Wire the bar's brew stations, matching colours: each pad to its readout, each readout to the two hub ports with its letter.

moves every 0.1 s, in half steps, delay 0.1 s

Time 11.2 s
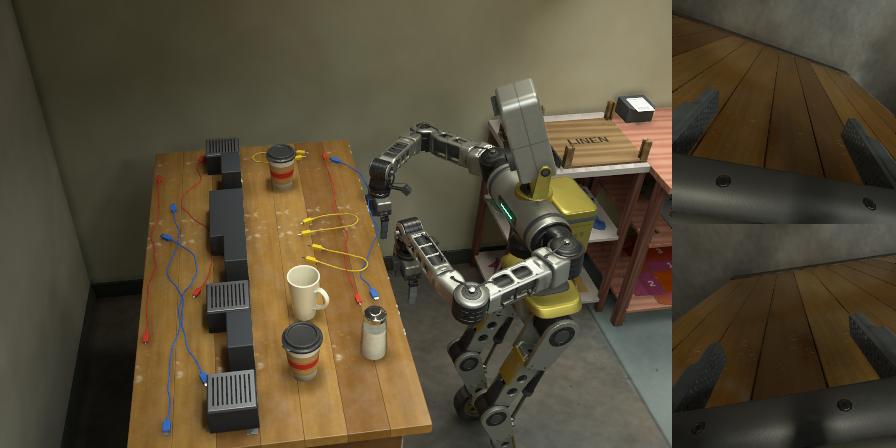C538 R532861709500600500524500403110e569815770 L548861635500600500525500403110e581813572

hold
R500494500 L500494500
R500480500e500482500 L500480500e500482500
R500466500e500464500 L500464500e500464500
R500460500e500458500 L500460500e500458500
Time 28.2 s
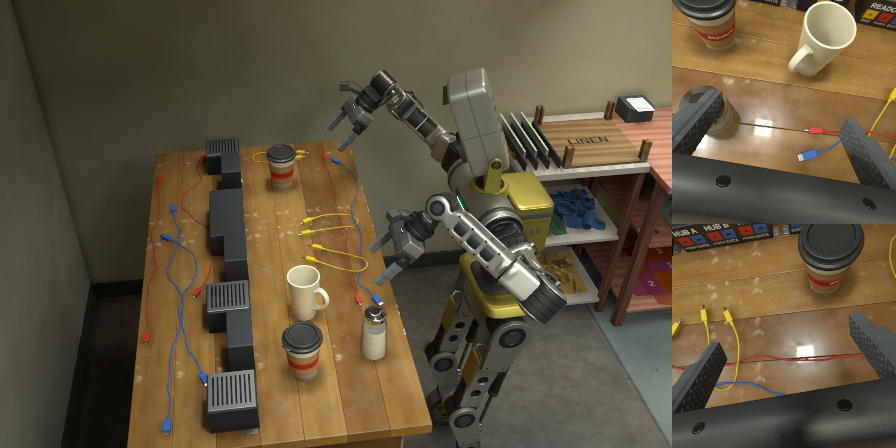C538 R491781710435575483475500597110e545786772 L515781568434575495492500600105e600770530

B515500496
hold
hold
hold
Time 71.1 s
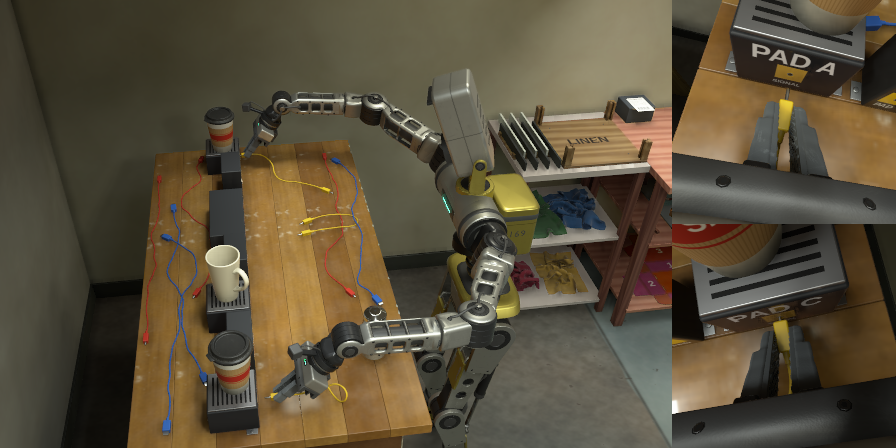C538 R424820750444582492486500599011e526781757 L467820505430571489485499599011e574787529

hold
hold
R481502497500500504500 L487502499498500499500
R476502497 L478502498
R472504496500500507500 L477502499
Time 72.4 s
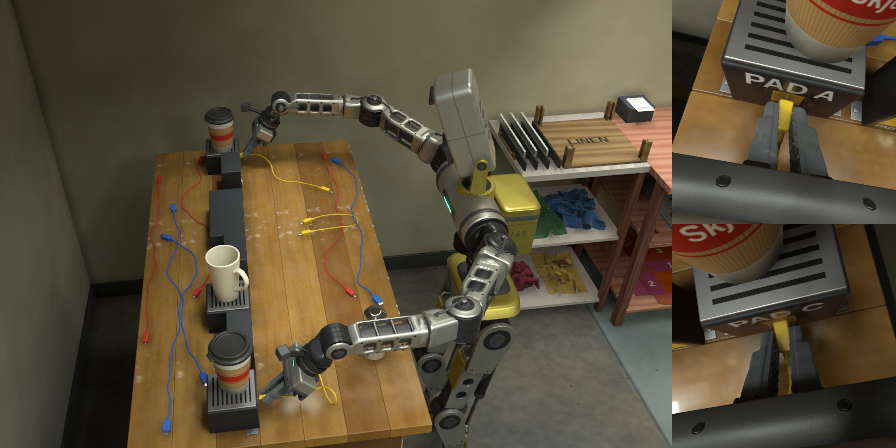C538 R423820750443582491485501599011e525782756 L460820504430570489485500599011e567787532

R494502498
hold
R494502498 L490504501
L491504499
R494502498
L496502500500500500500
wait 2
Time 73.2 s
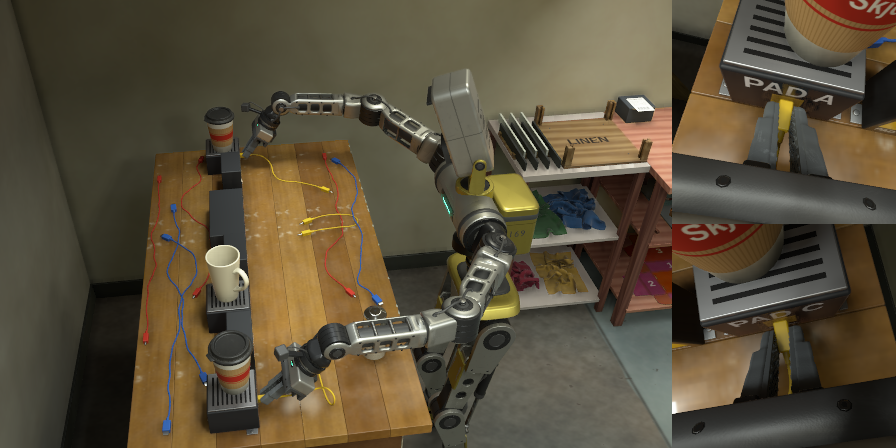C538 R423820750443582492485500599011e526782756 L460820504430570489484500599011e567787532

hold
L497502501
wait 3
R496502500500502500510 L497502501500500500510
R496502500500502500508 L497502501500500500508
hold
hold
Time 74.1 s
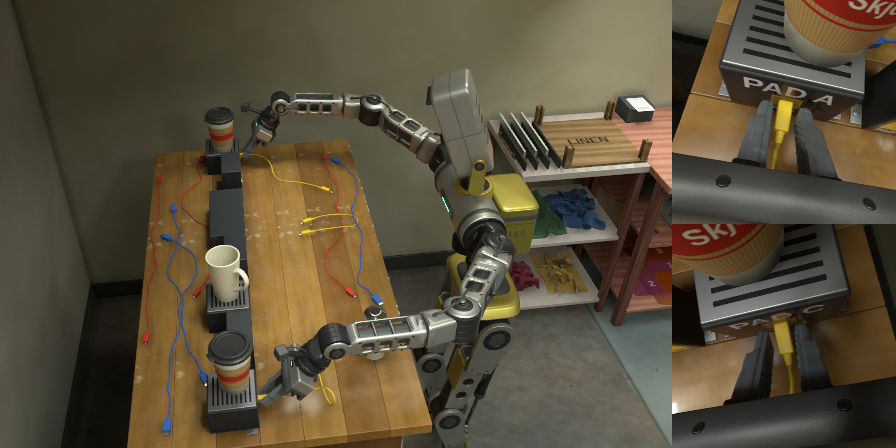C538 R422821750443582492486500599019e525782756 L459820504430570489484500599019e567787532

hold
R504494500 L503494499
R508486503 L504486500
R521470501500494500500 L513472506500504500500
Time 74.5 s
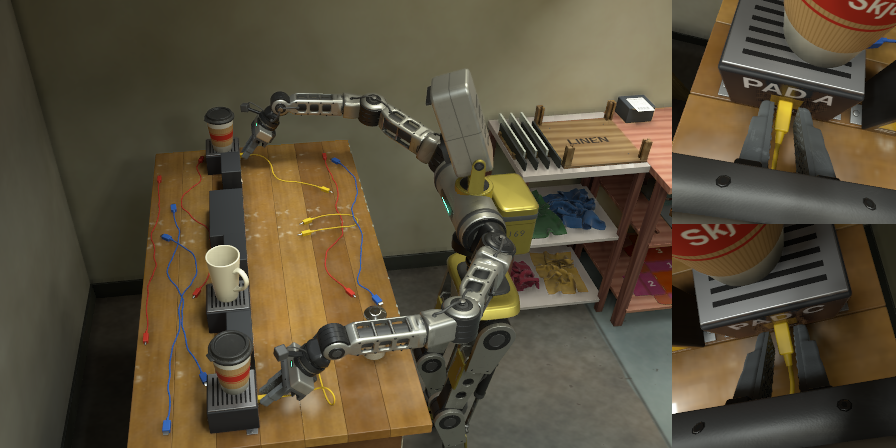C538 R423819750443582492486500599019e526781757 L460819504430570489484500599019e567786531

R533454500500486500500 L524462511500514500503
R549446498499472502500 L535462520499528497500
R562446492500458500500 L540472530500544493500
R572450487498448499500 L543484537499556490500
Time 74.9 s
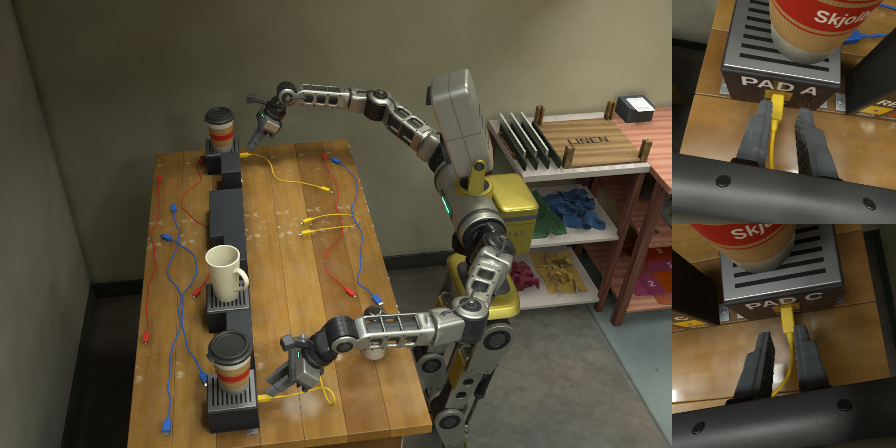C538 R433808750445582481466500594019e534779764 L467812508431572503505501600022e572785530

R578456481498440499504 L545494541498562492505
R583462477500438500500 L547502542498564492500
R587466472500438500504 L550504541497564491500
R586472470501438498500 L550508541495564492500
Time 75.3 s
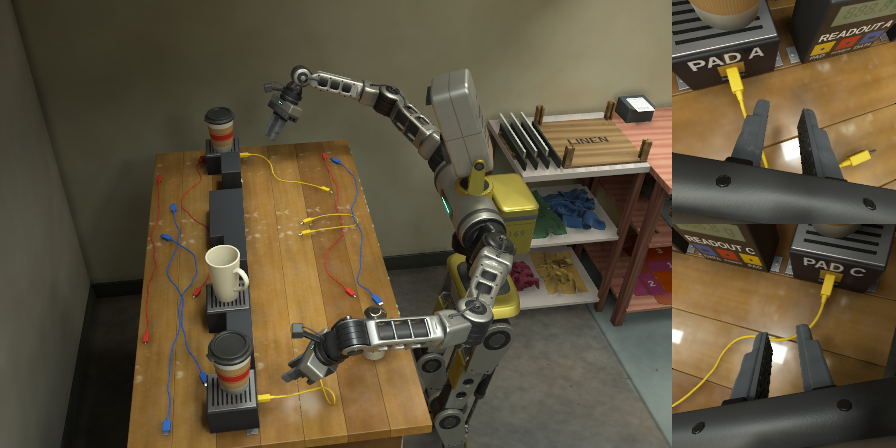C538 R451799745459581459429500570026e541780770 L477811517444577532550501586027e571786530

R587480468501438498503 L550512541495566492500
R590488463498438499500 L548516536493564493500
R590494460498438499504e519502512 L546518532493560493503
R585506457501436498500 L536516525496548495500
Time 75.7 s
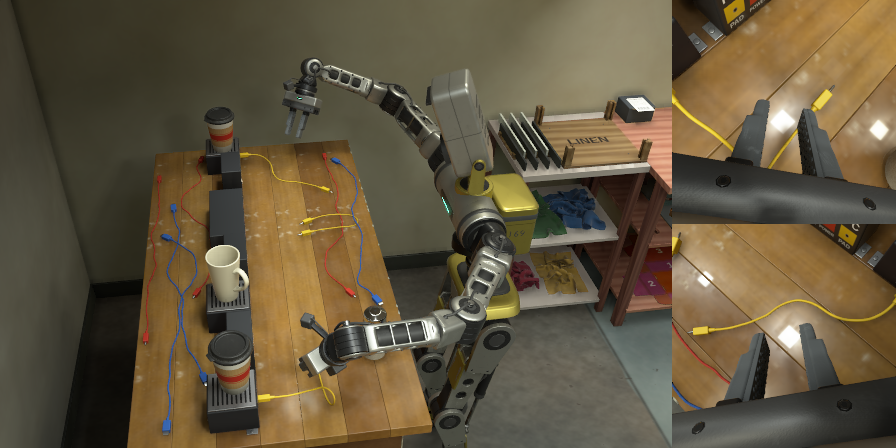C538 R471796737482581445405499530033e546782773 L488814525468581550585501553030e567786532

R579520451501436498500 L524514515497532498500
R566538449499436497500 L512510508497518498500
R548552450499436497500
R526560455498440499500
